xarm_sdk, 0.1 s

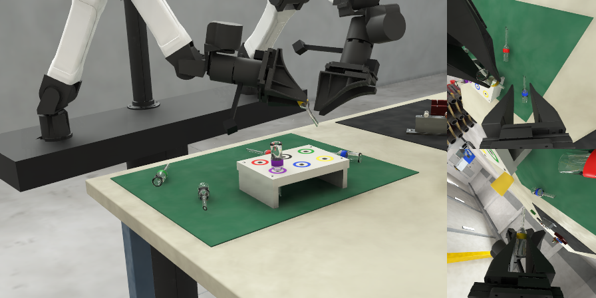R 485 37 116, 79 59 -17, -55 54 -64, 19. L 493 89 94, 7 -48 -88, -29 83 -48, 32. Camera 1193 -773 359, -73 62 -30, 66 75 -5
right.set_servo_cartesian([484.7, 36.5, 116.4, -105.1, 48.6, -64.3])
right.set_gripper_position(217)
left.set_servo_cartesian([492.6, 88.5, 93.6, -151.5, -4.9, -163.2])
left.set_gripper_position(363)

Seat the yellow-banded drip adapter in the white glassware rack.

right.set_servo_cartesian([507.0, 19.4, 119.5, -114.8, 53.2, -75.7])
right.set_gripper_position(172)
left.set_servo_cartesian([495.2, 88.2, 84.2, -156.4, 1.5, -161.9])
